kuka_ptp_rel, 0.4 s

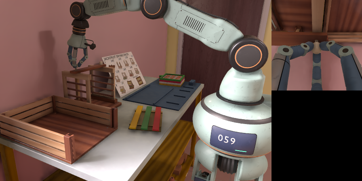R joints 85 58 41 3 68 -55, 68 -735 1069, 0 -22 -98, 86 -49 11, 13, tips 0 -15 146, 13 7 146, -12 7 146. Torso joints 318. Base. Camera 839 -10 1253, -85 -43 -30, -46 89 2

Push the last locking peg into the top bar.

PTP_REL {A1 -0.05, A2 0.00, A3 2.17, A4 0.03, A5 -2.18, A6 -0.06}
GRIP(0.0)
